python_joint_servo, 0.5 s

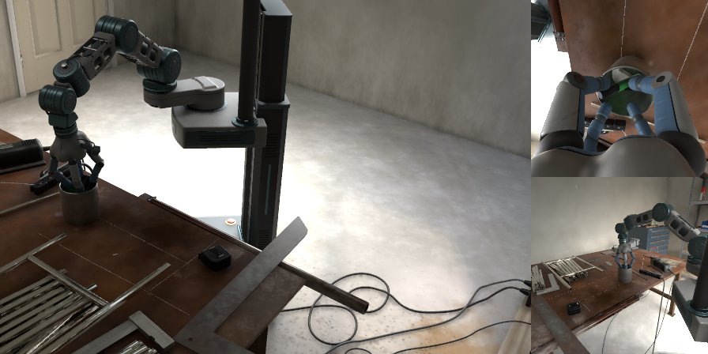R joints -20 -37 47 70 -4 72 55, 448 435 122, -11 -13 -99, 99 9 -12, 48, tips 0 -34 157, 34 0 157, 0 34 157, -33 0 157. Torso joints 537. Camera 235 1926 1002, -18 -84 -50, -98 17 7
arm.servo_j([-0.345, -0.650, 0.824, 1.227, -0.071, 1.257, 0.966])
arm.gripper.move(0.048)
arm.move_thumb(0.000, -0.034, 0.157)
arm.move_index(0.034, 0.000, 0.157)
arm.move_middle(0.000, 0.034, 0.157)
arm.move_ring(-0.033, 0.000, 0.157)
torso.move(0.537)

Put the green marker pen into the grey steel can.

arm.servo_j([-0.315, -0.694, 0.759, 1.211, -0.067, 1.332, 0.978])
arm.gripper.move(0.049)
arm.move_index(0.033, 0.000, 0.157)
arm.move_middle(0.000, 0.033, 0.158)
arm.move_ring(-0.034, 0.000, 0.157)
torso.move(0.536)
